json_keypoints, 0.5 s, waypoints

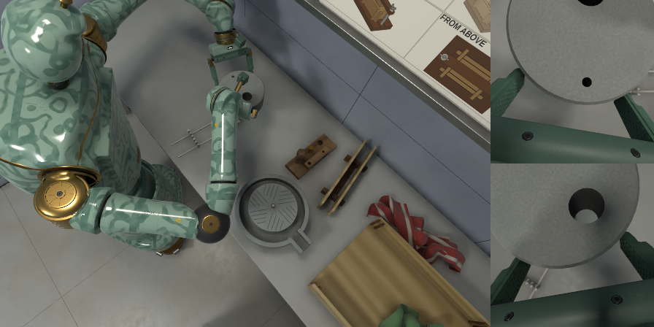R 507 46 199, 19 46 -87, 92 -39 -1, 110. L 518 169 201, 11 -50 -86, -97 -23 1, 110. Base. Camera 445 -471 982, 7 39 -92, 99 -15 2
{"right": {"points": [484.1, -9.5, 302.7, 447.1, 71.1, 199.0, 566.8, 20.3, 198.3]}, "left": {"points": [504.7, 228.3, 304.3, 454.3, 153.8, 201.6, 580.9, 183.2, 200.5]}, "base": [0.0, 0.0, 0.000]}

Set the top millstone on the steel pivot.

{"right": {"points": [482.2, -4.1, 307.4, 448.1, 79.1, 206.2, 564.4, 33.1, 206.5]}, "left": {"points": [500.5, 219.8, 306.3, 450.1, 144.4, 205.9, 573.1, 166.5, 205.3]}, "base": [18.3, -49.1, -0.100]}
